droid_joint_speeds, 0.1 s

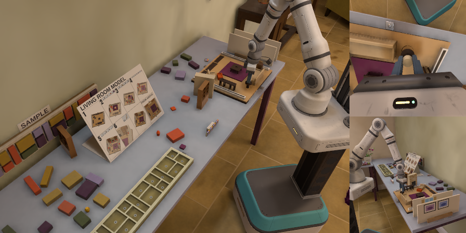R joints 69 36 127 0 17 -40, 205 -380 59, 0 0 -100, 48 88 0, 23. Torso joints 572. Base. Camera 887 983 1102, -13 -72 -68, -99 16 1

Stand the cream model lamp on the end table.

[0.00, 0.00, 0.00, 0.00, 0.00, 0.00, 0.66, 0.000, 0.000, 0.000, 0.00]
